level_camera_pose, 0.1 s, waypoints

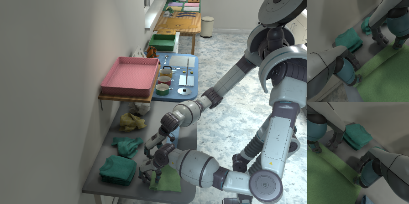R 5 1116 1089, 17 99 -2, -99 17 -2, 24, tips 21 36 153, 30 80 155, 6 80 155. L -17 1120 928, 17 99 -3, 93 -17 -32, 24, tips 21 -36 153, 30 -80 155, 6 -80 154. Base. Camera 1892, -1 56 83, 100 1 0
R501779522517599498401517498024t500500500i500500500m500500500 L496780482517599497593483468024t500500500i500500500m500500500 B500500500

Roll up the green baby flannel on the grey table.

R501781522515599498401515498024 L496782482515599497594485468024
